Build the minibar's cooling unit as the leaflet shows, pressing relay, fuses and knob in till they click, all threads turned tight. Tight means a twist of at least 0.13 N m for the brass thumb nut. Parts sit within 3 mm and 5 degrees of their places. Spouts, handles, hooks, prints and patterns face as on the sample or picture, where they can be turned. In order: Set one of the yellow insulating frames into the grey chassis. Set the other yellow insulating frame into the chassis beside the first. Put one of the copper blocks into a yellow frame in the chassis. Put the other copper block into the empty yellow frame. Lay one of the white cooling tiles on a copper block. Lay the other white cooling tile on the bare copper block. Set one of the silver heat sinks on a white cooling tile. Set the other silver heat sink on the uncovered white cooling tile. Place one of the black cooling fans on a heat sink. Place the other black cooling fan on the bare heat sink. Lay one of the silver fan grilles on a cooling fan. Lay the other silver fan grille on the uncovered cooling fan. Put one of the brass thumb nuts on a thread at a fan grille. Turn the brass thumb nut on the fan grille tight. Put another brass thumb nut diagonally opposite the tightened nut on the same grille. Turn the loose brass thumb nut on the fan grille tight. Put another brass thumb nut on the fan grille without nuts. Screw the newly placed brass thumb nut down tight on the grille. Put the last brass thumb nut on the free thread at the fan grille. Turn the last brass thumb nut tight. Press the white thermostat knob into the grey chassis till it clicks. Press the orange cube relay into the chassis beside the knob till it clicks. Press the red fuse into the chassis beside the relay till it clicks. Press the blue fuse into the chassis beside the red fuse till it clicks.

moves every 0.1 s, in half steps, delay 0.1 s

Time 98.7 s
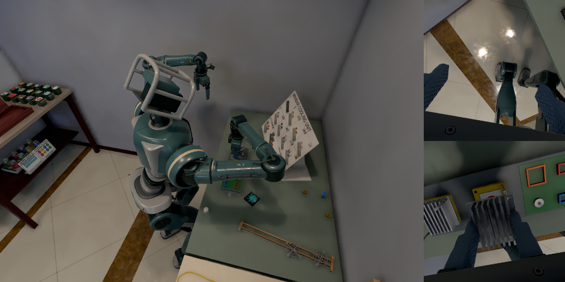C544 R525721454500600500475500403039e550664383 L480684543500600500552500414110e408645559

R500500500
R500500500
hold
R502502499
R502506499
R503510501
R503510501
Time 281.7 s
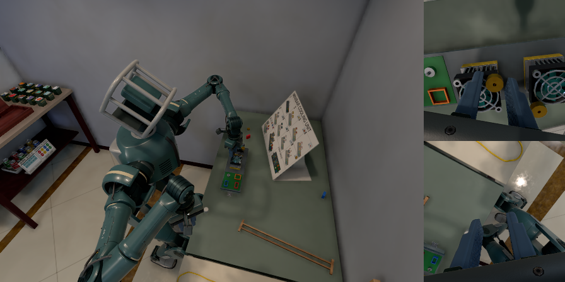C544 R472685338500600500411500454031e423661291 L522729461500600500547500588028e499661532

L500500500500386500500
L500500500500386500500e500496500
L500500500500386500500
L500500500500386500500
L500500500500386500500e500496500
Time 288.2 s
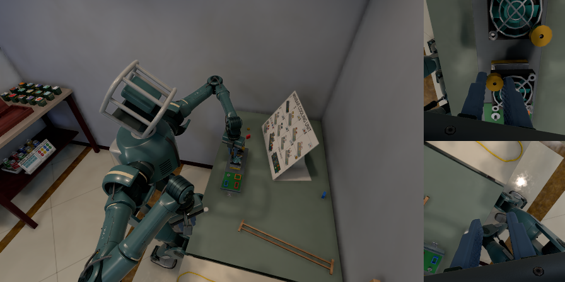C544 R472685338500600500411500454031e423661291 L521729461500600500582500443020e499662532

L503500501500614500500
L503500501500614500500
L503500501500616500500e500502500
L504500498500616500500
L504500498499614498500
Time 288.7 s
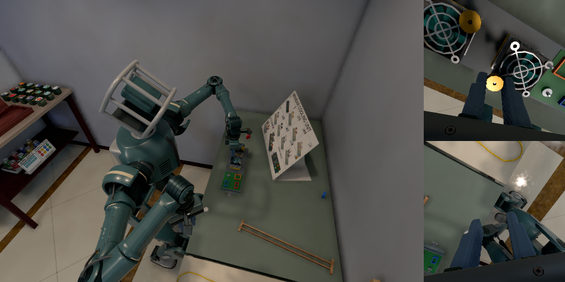C544 R472685338500600500411500454031e423661291 L521729462500600500493500400020e499663532

L504500498499610498500e500500500
L504500498499586498500
L503500496499556498500
L503500496499542498500
L503500496500540500500
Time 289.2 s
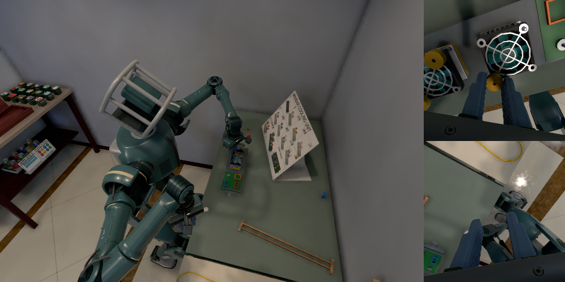C544 R472685339500600500411500454031e423661291 L521729462500600500426500432020e499663532

L503500496500540500500
L503500496499536498500
L503500496497522499500
L503500496497510499500
hold
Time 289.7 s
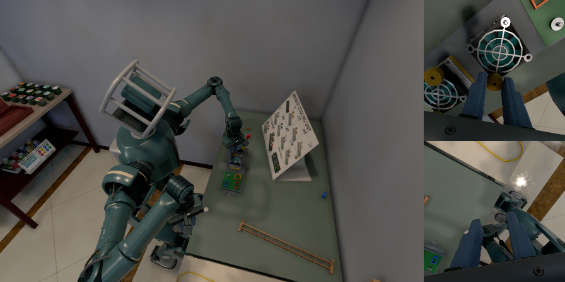C544 R472685338500600500411500454031e423661291 L521729462500600500411500455020e499664532

hold
L500500500500500500500
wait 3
L501500497500454500510
L501500497500408500508
L501500497500386500500
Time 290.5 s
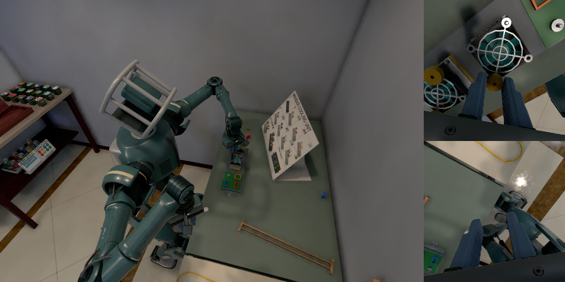C544 R472685338500600500411500454031e423661291 L521729462500600500416500445025e499664532

L500500500500386500500e501496497
L500502500500386500500
L500500500500386500500
L500500500500386500500e498494501
L500500500500386500500
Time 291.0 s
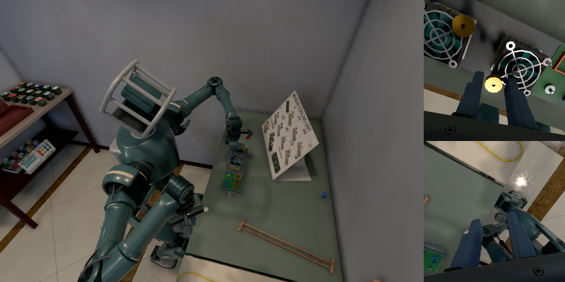C544 R472685338500600500411500454031e423661291 L521729461500600500504500400028e499664532

L500500500499386498500
L500500500500386500500
L500500500498386501500e498494501
L500500500500386500500
L500500500500386500500
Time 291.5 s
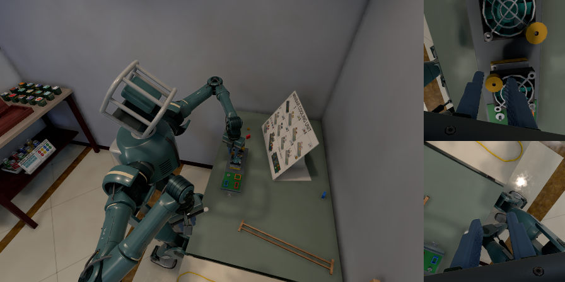C544 R472685338500600500411500454031e423661291 L521729461500600500588500453028e499663532

L500500500500386500500
L500500500500386500500e500498500
L500500500500386500500
L500500500500386500500
L500500500500386500500e500498500
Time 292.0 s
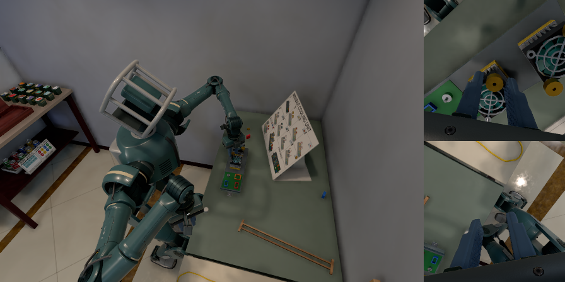C544 R472685338500600500411500454031e423661291 L521729461500600500585500553028e499663532

L500500500500386500500
L500500500500384500500e499492498
L500500500500386500500
L500500500500386500500
L500500500500386500500
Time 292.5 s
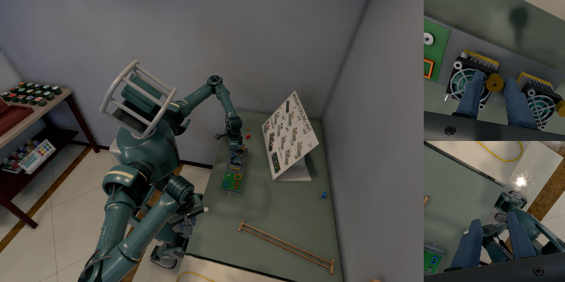C544 R472685338500600500411500454031e423661291 L521729461500600500497500600028e499662532

L500500500500394500500e500494500
L500500500500432500500
hold
L500500500500496500500
hold
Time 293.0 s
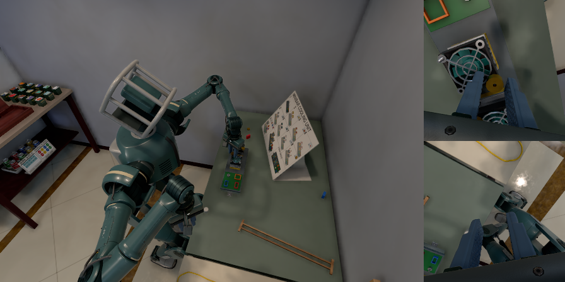C544 R472685338500600500411500454031e423661291 L521729461500600500432500573028e499661532

L500500500500508500472
L500500500500546500500
L500500500500588500500
L502500499500610500500
L502500499500610500500e500498500
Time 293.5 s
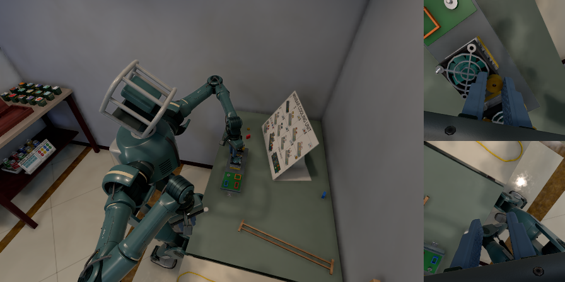C544 R472685338500600500411500454031e423661291 L521729462500600500458500591020e499662532

L502500499500584500500
L502500499500558500500
L500500500500496500500
hold
hold
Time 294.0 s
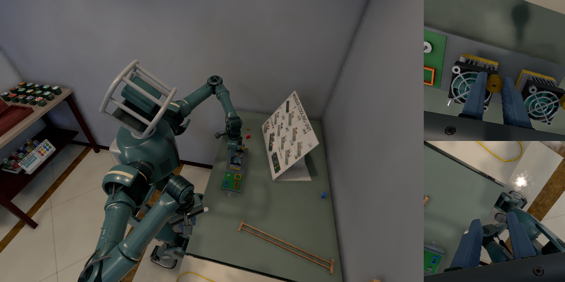C544 R472685338500600500411500454031e423661291 L521729462500600500513500599020e499662532

hold
hold
L500500500500544500500
L500500500500582500500
L500500500500566500500e501496497
L500500500500528500500
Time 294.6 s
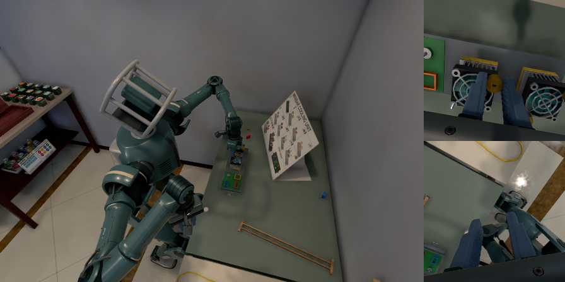C544 R472685338500600500411500454031e423661291 L521729462500600500535500593020e499663532

hold
hold
L500500500500502500512
hold
hold
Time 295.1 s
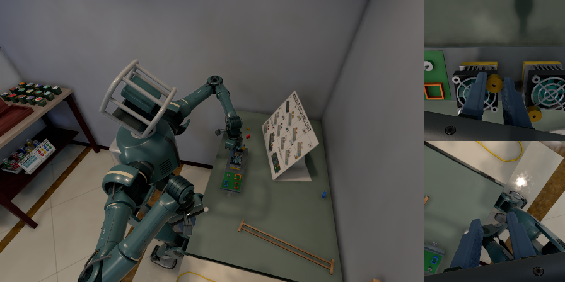C544 R472685338500600500411500454031e423661291 L521729462500600500546500589024e499662532

hold
L500498500
L500484500
L503468507500498500505
L517468541500488500500
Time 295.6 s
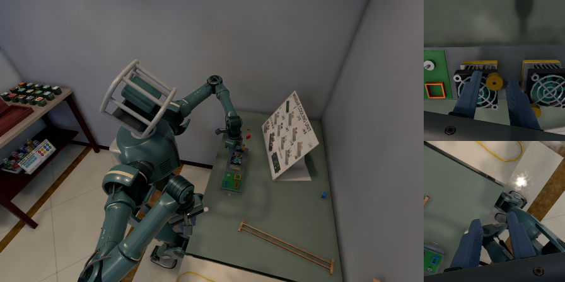C544 R472685338500600500411500454031e423661291 L521727462500600500547500588032e499662532

L534480575500480500500
L542494597500474500500
L542504602500472500500
L542510602500472500500
L544514601502472499500
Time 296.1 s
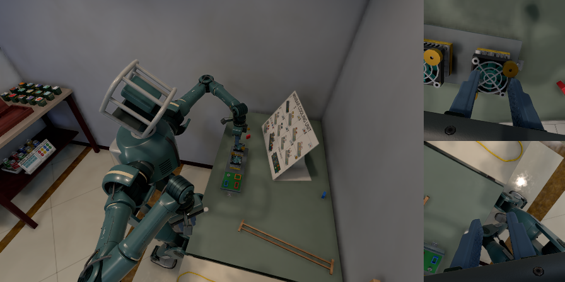C544 R472685338500600500411500454031e423661291 L530724483500600500528501596037e487666542

L545516603502470499500
L545516603500472500500
L544516601500472500500
L542518602502472499500
L543520599502472499500
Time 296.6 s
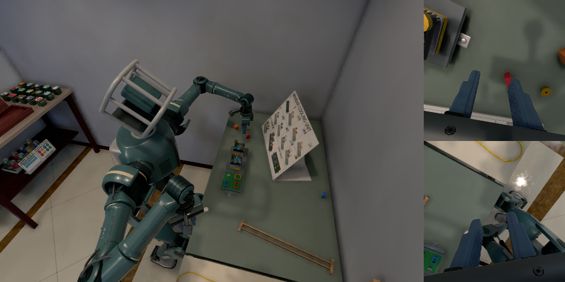C544 R472685338500600500411500454031e423661291 L542728510500600499502501600037e478671548

L543526599502472499500
L541534594502474499500
L535542583500476500500e515496490
L525544557500484500500e515496490
L516536528501492497500e512498492
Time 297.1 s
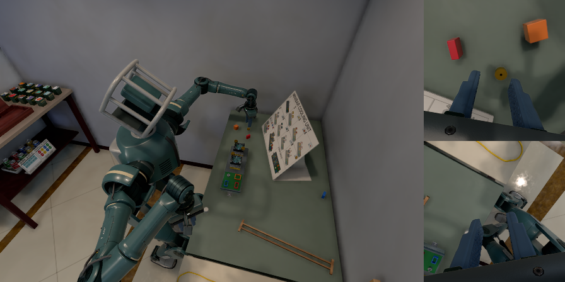C544 R472685339500600500411500454031e423660291 L552737535499600499478500598037e479672547

L506522508
L503506501
hold
hold
L500510500500502500500
L500522500
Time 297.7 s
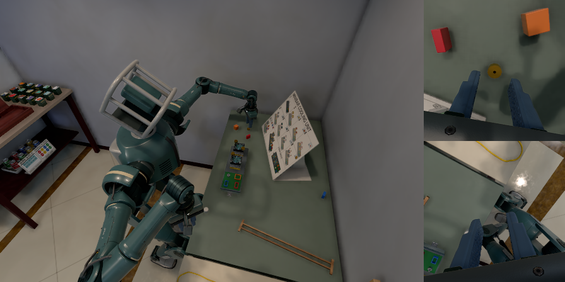C544 R472685338500600500411500454031e423661291 L553741537500600500476500597037e480672546

L502536499500504500500
L502540499
L500532500
L500520500
L500510500
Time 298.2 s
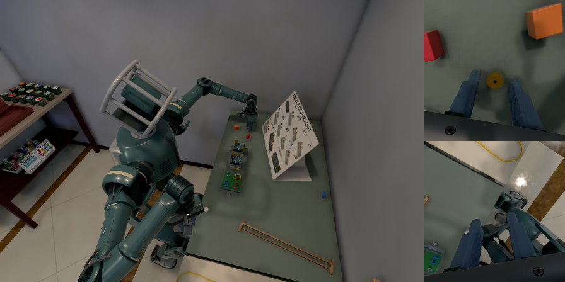C544 R472685338500600500411500454031e423661291 L553749537500600500478500598037e482673546

hold
hold
L500500500500500500463
hold
hold
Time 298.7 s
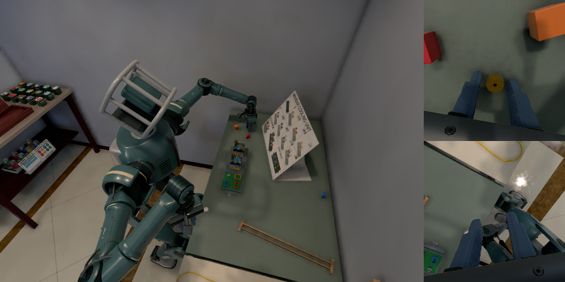C544 R472685338500600500411500454031e423661291 L553750537500600500478500598028e482673545

hold
hold
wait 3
L500484500
L499466498
L496440487500496500500
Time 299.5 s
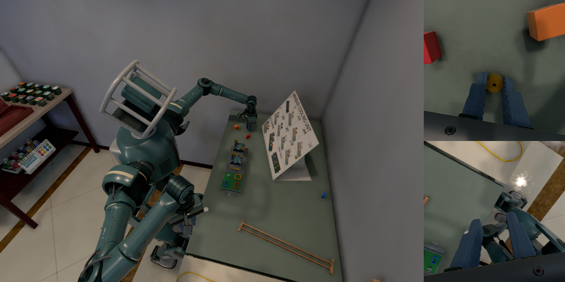C544 R472685338500600500411500454031e423661291 L553749537500600500478500598019e482673546

L492424469500490500500
L487424446500482500500
L480436425501474502500
L475452412501470502500
L475466406498468501500
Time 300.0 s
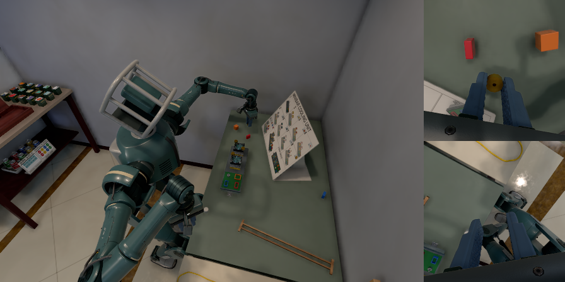C544 R472685338500600500411500454031e423661291 L551732526500600500466500594019e479671547

L475476401498468501500
L474484399498466501500e521484488
L474488399500466500500e529478482
L474488399500466500500
L474488399498466501500
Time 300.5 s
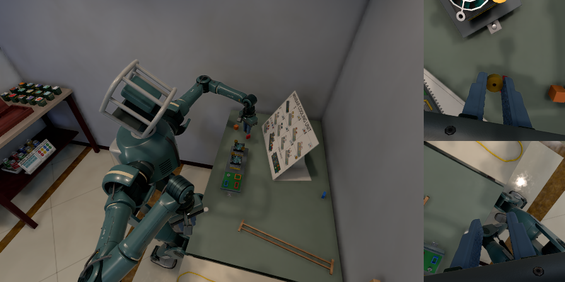C544 R472685338500600500411500454031e423661291 L544726500501600501440500580019e483668544

L474488399498466501500
L474490399498464501500
L473490398498464501500
L474490399498466501500e549468450
L474492399500466500500
